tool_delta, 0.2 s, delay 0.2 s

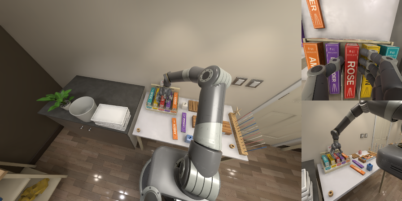R 122 805 616, -8 100 -5, -97 -7 22, 44, tips 0 -34 176, 30 33 178, 0 32 178, -30 33 178. Base. Camera 951, 0 79 61, 100 0 0

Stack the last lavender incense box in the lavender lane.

R504497488500500500506t500496500i500504500m500504500r500504500 B500500500
